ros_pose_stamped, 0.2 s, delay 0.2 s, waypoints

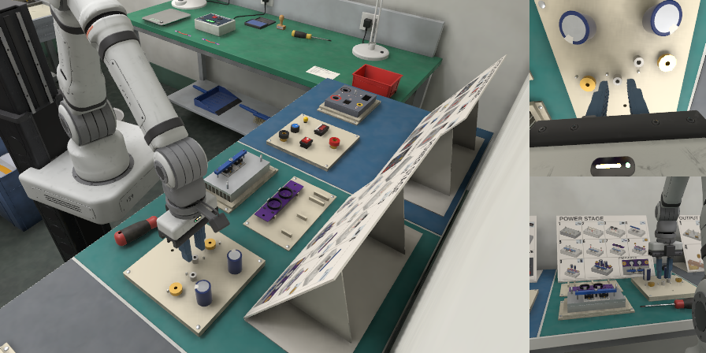R 483 -205 55, -1 0 -100, -24 -97 0, 26. Camera 790 -610 671, -28 71 -65, 92 39 3
pose: {position: {x: 0.4826, y: -0.2055, z: 0.0554}, orientation: {x: -0.993, y: 0.122, z: 0.003, w: 0.001}}
gripper: {position: 0.0258}

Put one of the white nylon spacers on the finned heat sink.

pose: {position: {x: 0.4830, y: -0.2047, z: 0.0434}, orientation: {x: -0.992, y: 0.124, z: 0.002, w: 0.000}}
